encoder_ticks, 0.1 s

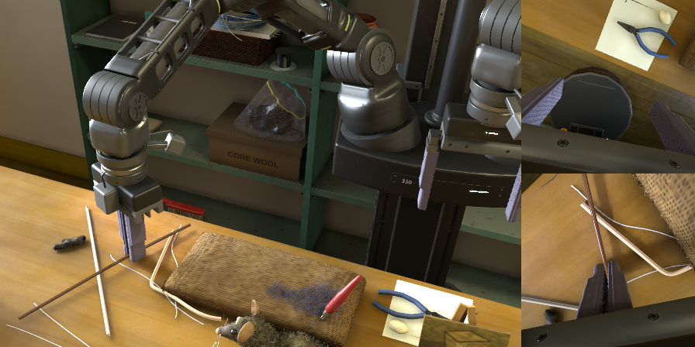R joints 42 34 21 71 -32 70 19, 528 -505 915, 0 0 -100, 56 83 0, 4. L joints -48 29 -17 90 -9 73 35, 462 -22 1041, 0 0 -100, 0 -100 0, 110. Torso joints 539. Camera 1168 -187 1526, -82 -15 -56, -20 98 3
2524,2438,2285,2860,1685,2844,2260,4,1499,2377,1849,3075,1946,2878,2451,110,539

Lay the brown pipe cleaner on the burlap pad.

2523,2433,2285,2857,1687,2852,2259,0,1499,2377,1849,3075,1946,2878,2451,110,539
